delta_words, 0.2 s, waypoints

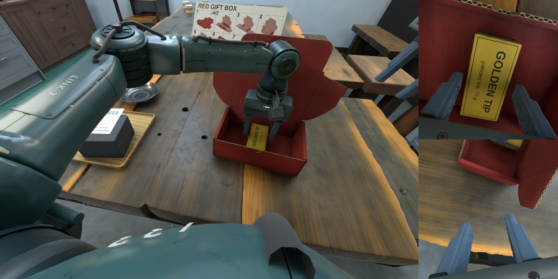R 353 167 303, -26 96 9, -23 -16 96, 40. L 146 358 364, -1 100 -1, -94 0 33, 62. Base. Head 18 47. Camera 417, 0 73 68, 100 0 0

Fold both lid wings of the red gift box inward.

R left 2 down 2 away 9 tipnear 1 cw 4 tipleft 1 L left 15 up 56 away 2 cw 2 tipright 1 close 3
